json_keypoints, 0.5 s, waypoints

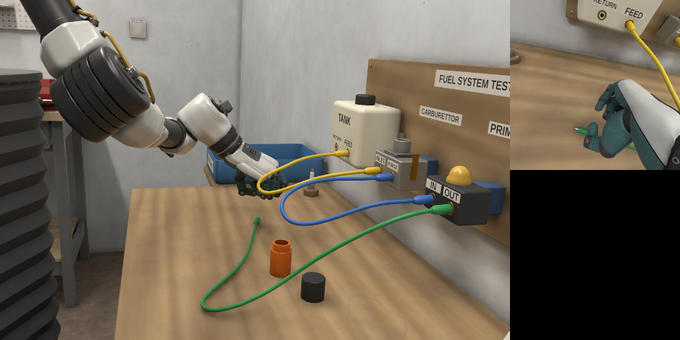R 313 -515 60, 31 1 -95, 11 -99 2, 11, tips 17 28 106, 17 66 108, 6 43 74, -10 40 66, -21 39 59. Base. Camera -601 -777 368, 93 28 -25, 30 -95 3
{"arm": {"points": [275.2, -516.3, 174.4, 311.0, -499.0, 60.1, 314.5, -530.1, 60.8], "thumb": [16.8, 28.1, 106.0], "index": [17.5, 65.8, 107.6], "middle": [6.2, 43.0, 73.6], "ring": [-9.7, 40.1, 65.9], "little": [-21.1, 38.8, 59.4]}, "base": [0.0, 0.0, 0.000]}

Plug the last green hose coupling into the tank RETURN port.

{"arm": {"points": [259.8, -517.2, 158.8, 293.4, -495.0, 44.6, 299.1, -526.4, 44.7], "thumb": [16.4, 28.1, 105.9], "index": [17.6, 66.0, 107.7], "middle": [6.2, 43.5, 72.6], "ring": [-9.7, 40.1, 66.0], "little": [-20.9, 38.9, 59.0]}, "base": [-0.5, -0.3, 0.000]}
